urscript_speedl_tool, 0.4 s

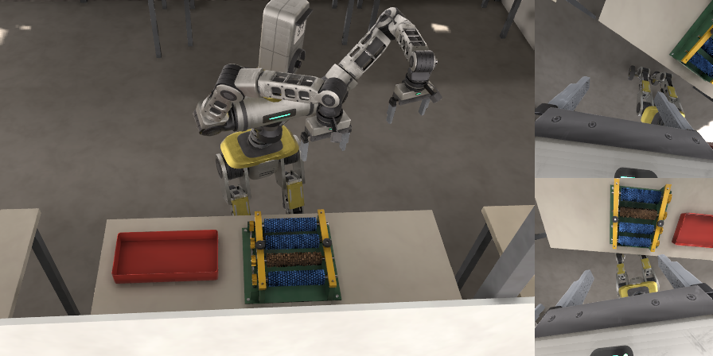R 193 1060 1040, 0 100 0, -93 0 -36, 110. L 482 1126 1273, 0 100 0, -93 0 -36, 110. Base. Camera 2346, 2 75 66, 100 -3 0

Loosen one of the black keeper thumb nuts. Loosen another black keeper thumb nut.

speedl(in_tool([0.000, 0.000, 0.000, 0.00, 0.00, 0.00]), a=5) # right
rq_move(0) # right
speedl(in_tool([0.000, -0.001, -0.001, 0.00, 0.00, 0.00]), a=5) # left
rq_move(0) # left
set_base([0.078, -0.007, -0.455])
